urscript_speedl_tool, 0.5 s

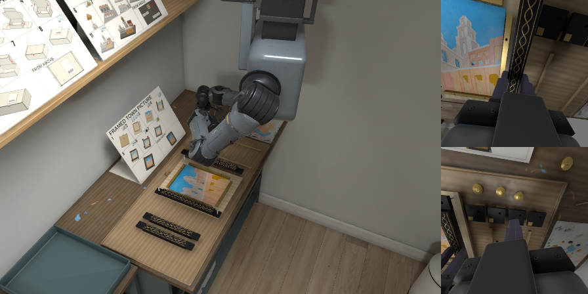R -62 1267 1523, 0 100 0, 14 0 99, 0. L -17 1290 1323, 0 100 0, 43 0 90, 29. Base. Camera 1370, 1 68 74, 100 -2 0

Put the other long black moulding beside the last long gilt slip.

speedl(in_tool([0.000, 0.000, 0.000, 0.00, 0.00, 0.00]), a=5) # right
rq_move(255) # right
speedl(in_tool([-0.001, -0.015, 0.015, 0.00, 0.00, 0.00]), a=5) # left
rq_move(255) # left
set_base([0.000, 0.000, 0.000])
